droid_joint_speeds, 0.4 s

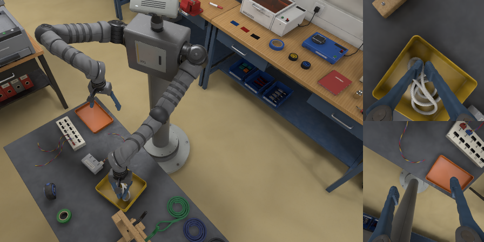R joints 112 34 -98 115 -105 105 -151, 429 -101 213, 0 0 -100, 30 -96 0, 124. L joints 58 -12 4 50 127 113 162, 757 155 35, 29 8 -95, 27 -96 1, 5. Camera 1071 517 1281, -55 -17 -82, -38 92 6

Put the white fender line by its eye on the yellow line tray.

[0.00, 0.00, 0.00, 0.00, 0.00, 0.00, 0.00, 0.00, 0.00, 0.00, 0.00, 0.00, 0.00, 0.00, 0.00, 0.84]
